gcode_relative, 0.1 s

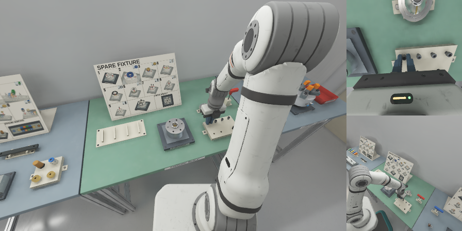R 472 -43 888, -1 0 -100, 29 -96 -1, 12. Camera 1 150 1489, 65 0 -76, 0 -100 0

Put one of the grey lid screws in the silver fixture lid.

G91 G1 X0.0 Y0.0 Z8.0 A0.0 B0.0 C0.0 S6.9
